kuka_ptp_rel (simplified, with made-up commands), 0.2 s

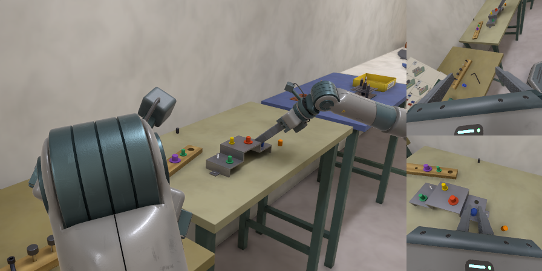R joints 45 51 -42 115 -140 74 39, 711 -308 54, 71 11 -70, 15 -99 0, 19. L joints -4 66 49 124 -77 88 -33, 460 463 261, 63 -47 -62, -75 -57 -33, 128. Torso joints 623. Base. Camera 103 716 544, 59 -71 -38, -76 -65 2

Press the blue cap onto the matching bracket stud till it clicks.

R: PTP_REL {A1 0.21, A2 -0.02, A3 0.00, A4 -0.03, A5 0.26, A6 0.27, A7 -0.08}
R: GRIP(33.9)
